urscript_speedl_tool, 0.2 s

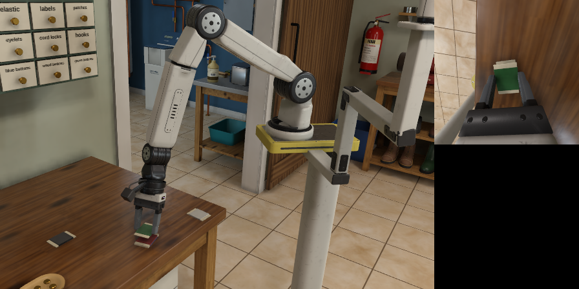R -155 578 875, -10 95 -30, -95 -1 32, 39. Camera 1401, 2 37 93, 100 -5 0

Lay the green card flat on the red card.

speedl(in_tool([-0.008, 0.003, 0.041, 0.02, 0.00, -0.05]), a=5)
rq_move(142)
